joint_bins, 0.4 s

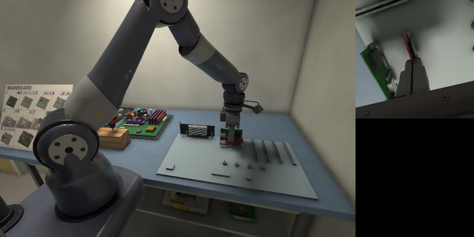R joints 44 50 77 0 53 46, 426 -356 54, 0 0 -100, -100 1 0, 1. Torso joints 539. Base. Camera -183 -334 424, 86 28 -42, 27 -96 -7

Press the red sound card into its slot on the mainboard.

128 122 128 128 134 128 0 128 128 128 128
